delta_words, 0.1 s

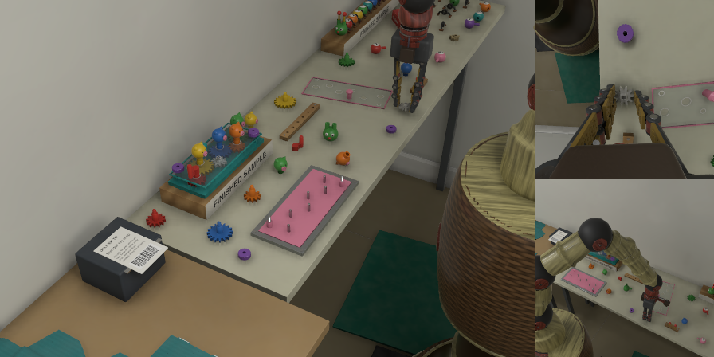R 327 894 1437, 1 100 0, -90 1 43, 31. Base. Camera 931, -1 62 78, 100 2 0

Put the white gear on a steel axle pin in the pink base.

R left 26 up 14 near 37 cw 2 close 10 B500500500
